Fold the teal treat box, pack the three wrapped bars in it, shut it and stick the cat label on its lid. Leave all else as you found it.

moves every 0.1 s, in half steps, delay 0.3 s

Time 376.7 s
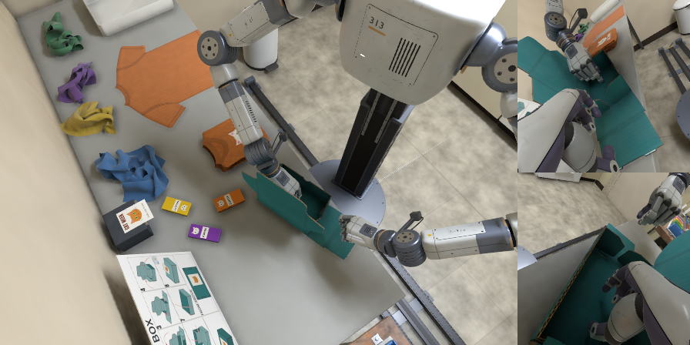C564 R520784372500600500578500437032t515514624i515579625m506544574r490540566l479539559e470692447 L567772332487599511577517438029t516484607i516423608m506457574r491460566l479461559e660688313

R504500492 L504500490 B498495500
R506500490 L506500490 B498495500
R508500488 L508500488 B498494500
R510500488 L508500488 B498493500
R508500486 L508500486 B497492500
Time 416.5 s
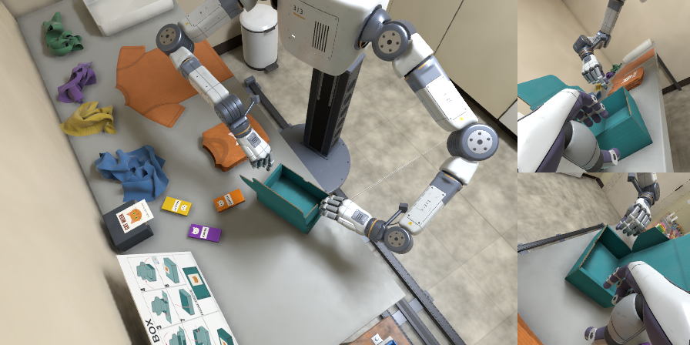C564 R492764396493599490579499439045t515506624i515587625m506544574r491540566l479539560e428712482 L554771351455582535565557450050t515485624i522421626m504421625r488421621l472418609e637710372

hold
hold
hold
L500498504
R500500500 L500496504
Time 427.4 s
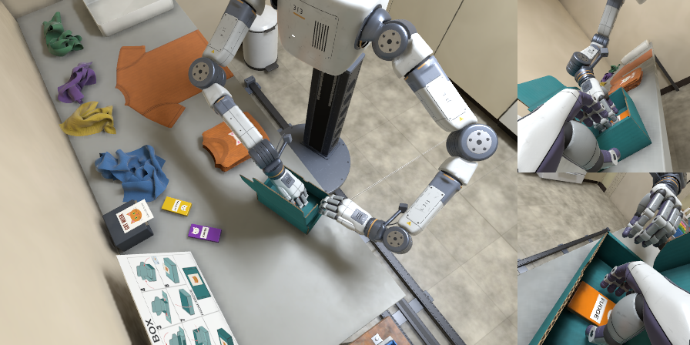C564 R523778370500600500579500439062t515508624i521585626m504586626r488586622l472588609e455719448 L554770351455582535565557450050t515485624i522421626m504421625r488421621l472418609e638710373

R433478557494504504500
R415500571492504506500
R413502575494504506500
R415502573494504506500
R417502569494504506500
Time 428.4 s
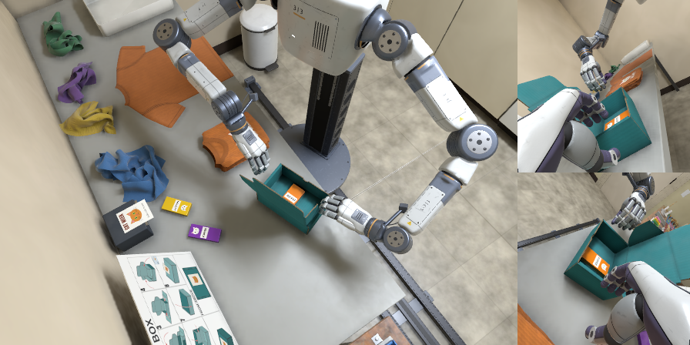C564 R487764396491599490573500432063t515508624i521586626m504586626r488587622l473589609e426710483 L554770351455582535565557450050t515485624i522421626m504421625r488421621l472418609e638710373

R415502453502538502500
R423502435502538500500
R433500425500538500500
R447500415498540502500e519502440
R461500407500540502500
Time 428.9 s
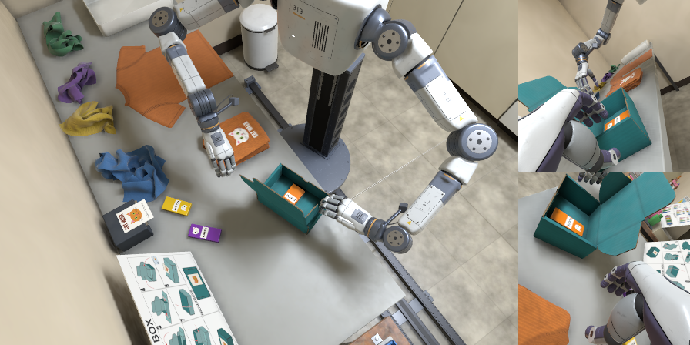C564 R463764389488599494546500411063t515508624i521586626m504586626r488587622l473589609e425709488 L554770351455582535565557450050t515485624i522421626m504421625r488421621l472418609e638710373

R479498400500538502500
R496500392500538500500
R504500388498538502500
R506500390498538502500
R508498390498540502500
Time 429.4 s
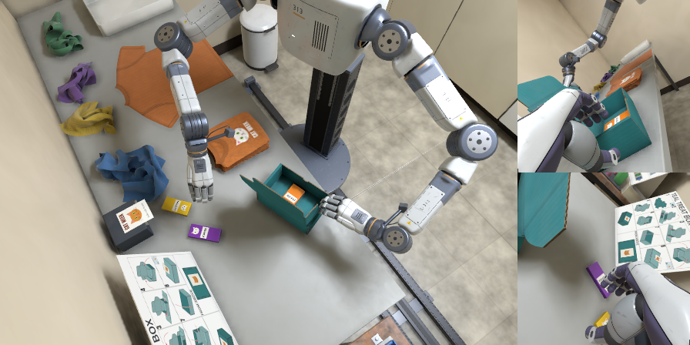C564 R453764364487599499511501401063t515508624i521586626m504586626r488587622l473589609e433710467 L554770351455582535565557450050t515485624i522421626m504421625r488421621l472418609e638710373

R506504396498538502500
R503532434500522502500
R496558478e540512475
R494546500
R496516502
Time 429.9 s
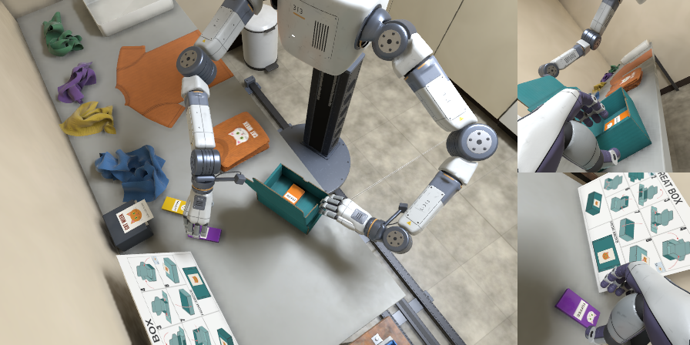C564 R454767339487599504480501402063t515508624i521586626m504586626r488587622l473589609e455709443 L555770351455582535565557450050t515485624i522421626m504421625r488421621l472418609e638710373

R502502500498500500500
hold
hold
R494540502
R488576504500502500500
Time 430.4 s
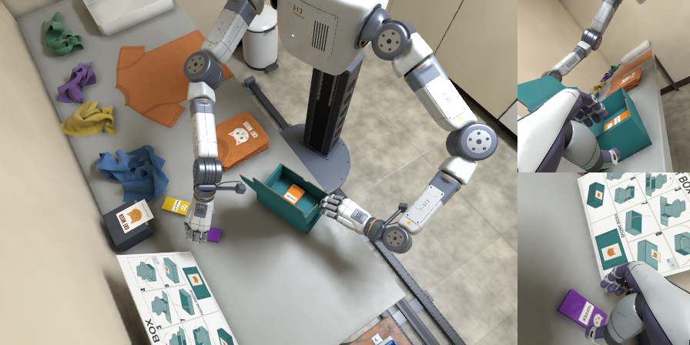C564 R454773339487599503480500402063t515508624i521586626m504586626r488587622l473589609e456711443 L554770351455582535565557450050t515485624i522421626m504421625r488421621l472418609e638710373

R490576504
R494550500
R498526500
hold
hold
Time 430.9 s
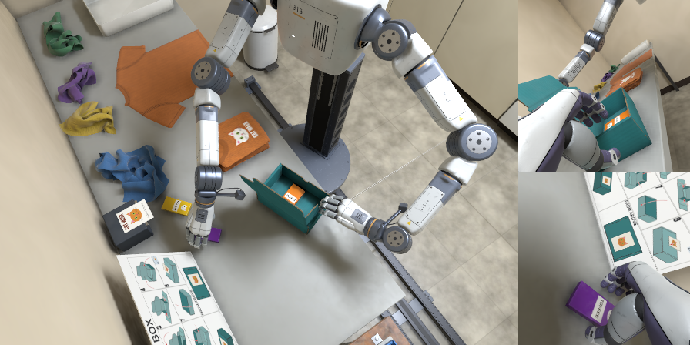C564 R452787339487599503479500402063t515508624i521586626m504586626r488587622l473589609e463716441 L554770351455582535565557450050t515485624i522421626m504421625r488421621l472418609e638710373

Rt500506500i500495500m500494500r500494500l500496500
Rt500512500i500489500m500488500r500488500l500489500
Rt500512500m500488500r500488500l499490500
Rt500511500i500489500m500488500r500488500l499490500
Rt500501500i500494500m500499500r500495500l500496500
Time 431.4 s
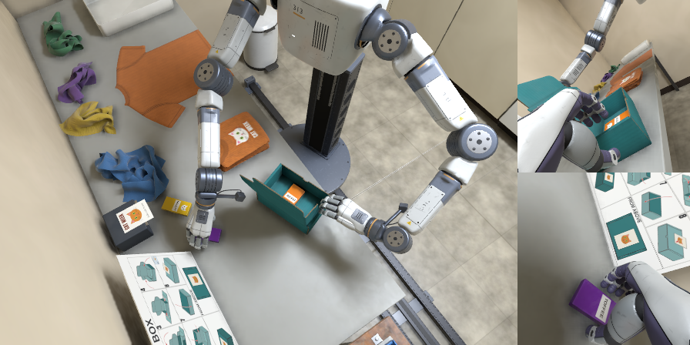C564 R452788339487599503479500402053t515513624i521582626m504580626r488581622l473583610e463717441 L554770351455582535565557450050t515485624i522421626m504421625r488421621l472418609e638710373

Rt500497500i500494500m500500499r500499500l500496500
R500504502t500504499i500498499m500497498r500499500l500495500
Rt501511498i500496499m500495499
Rt501517497i500494499m500494499r500498499
Ri500493499r500497499
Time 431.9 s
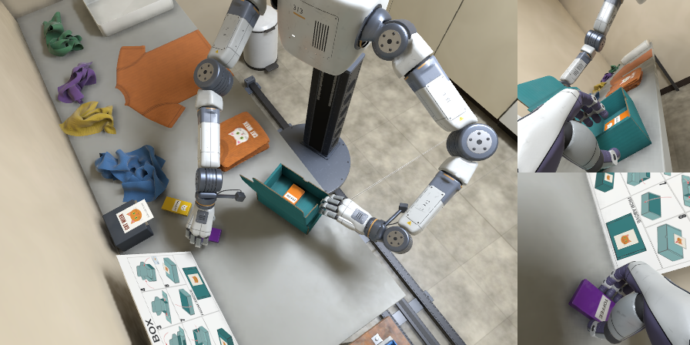C564 R452788339487599503479500402043t515516625i521574626m504574625r488572622l472572610e463717441 L555770351455582535565557450050t515485624i522421626m504421625r488421621l472418609e638710373

Ri500492499m501494499l500499500
Rr500498500
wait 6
R500500500
R502484500
R506460498
R508434498
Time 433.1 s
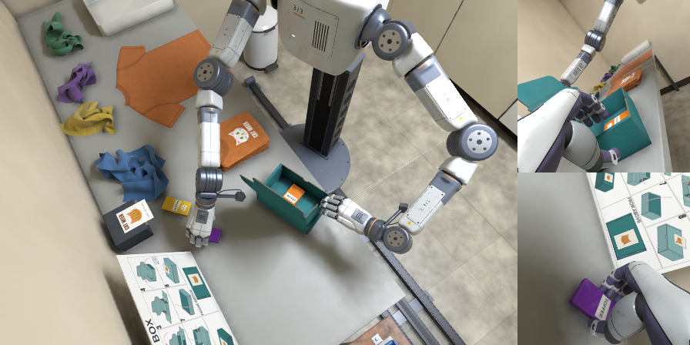C564 R452788339486599503479500402040t516518624i521574626m504573626r487571622l472569610e463717441 L555770351455582535565557450050t515485624i522421626m504421625r488421621l472418609e638710373

R510418498t499515498m500493498e466466505
R512412498e468460502
R512418496e478464498
R508450498e488478500
R504482500
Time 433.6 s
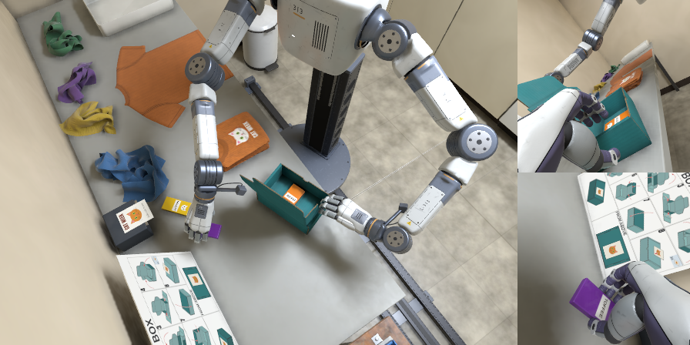C564 R454771339487599503479500402040t515518624i521574626m504573626r487570621l472569610e455710443 L554770351455582535565557450050t515485624i522421626m504421625r488421621l472418609e638710373

hold
hold
R497500542500484500500
R499500588500470500500
R494500612500464500500
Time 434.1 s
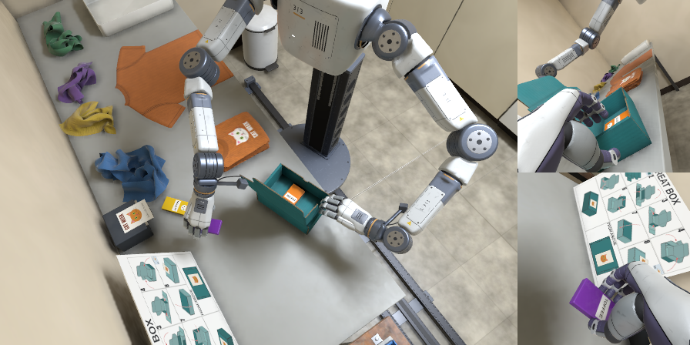C564 R455764339487599503479500402040t515518625i521574626m504573626r487570621l472569610e454707443 L554770351455582535565557450050t515485624i522421626m504421625r488421621l472418609e638710373

R494498612500462500500
R498500608500462500500e435498599
R504502604502462498500e443490597
R515502600502462498500
R525500596502462498500
